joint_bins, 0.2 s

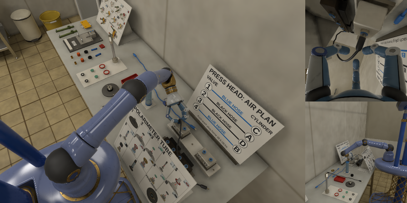R joints -18 74 14 53 -59 101 62, 584 38 128, -14 -87 -48, 96 -23 15, 33, tips 0 -25 132, 21 12 133, -21 12 132. Torso joints 593. Base. Camera 201 -321 982, 30 51 -81, 86 -50 0

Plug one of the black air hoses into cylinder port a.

144 103 143 162 133 98 126 60 128 128 128 128 128 128 128 128 128 128 128 128 128
